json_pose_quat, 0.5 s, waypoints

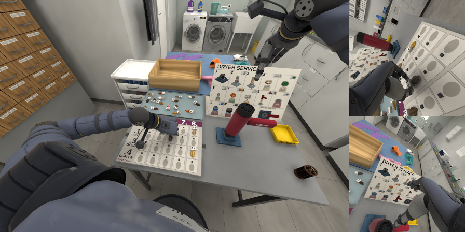R 622 -47 341, 0 0 -100, 100 0 0, 96, tips 15 -12 123, 21 106 124, 4 106 125, -13 107 122, -28 104 102. L 404 203 36, 37 11 -92, -30 95 -1, 10, tips 15 -30 124, 16 -64 125, 7 -45 62, -10 -42 56, -22 -41 51. Base. Head 27 49. Camera 119 36 549, 58 30 -75, 46 -89 0
{"right": {"position": [0.622, -0.047, 0.341], "rotation": [0.000, -0.707, -0.707, 0.000], "gripper": 0.096, "thumb": [0.015, -0.012, 0.123], "index": [0.021, 0.106, 0.124], "middle": [0.004, 0.106, 0.125], "ring": [-0.013, 0.107, 0.122], "little": [-0.028, 0.104, 0.102]}, "left": {"position": [0.404, 0.203, 0.036], "rotation": [0.197, -0.151, 0.968, 0.028], "gripper": 0.010, "thumb": [0.015, -0.030, 0.124], "index": [0.016, -0.064, 0.125], "middle": [0.007, -0.045, 0.062], "ring": [-0.010, -0.042, 0.056], "little": [-0.022, -0.041, 0.051]}, "base": [0.000, 0.000, 0.000], "head": [0.480, 0.851]}

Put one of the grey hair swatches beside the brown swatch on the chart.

{"left": {"position": [0.406, 0.204, 0.027], "rotation": [0.197, -0.150, 0.969, 0.027], "gripper": 0.011, "thumb": [0.015, -0.028, 0.124], "index": [0.016, -0.065, 0.125], "middle": [0.007, -0.045, 0.063], "ring": [-0.010, -0.042, 0.057], "little": [-0.021, -0.041, 0.051]}, "base": [0.000, 0.000, 0.001], "head": [0.480, 0.850]}
